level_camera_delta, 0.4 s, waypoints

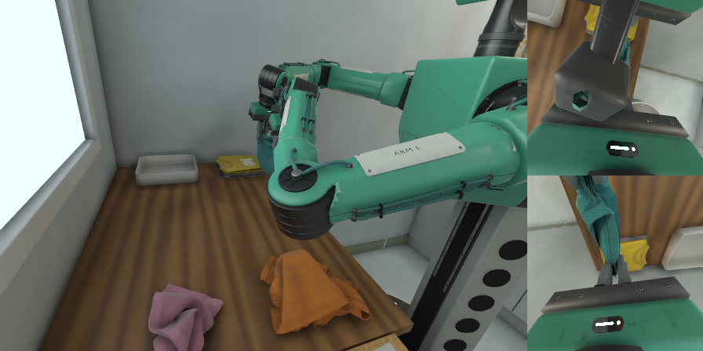R 12 246 903, -11 97 23, -92 0 -40, 10. L 65 244 796, -21 85 49, 92 -1 40, 9. Base. Camera 1227, 3 41 91, 100 -8 0

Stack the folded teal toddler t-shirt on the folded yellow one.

R500500500500500500496 L500500500500500500496 B504490418
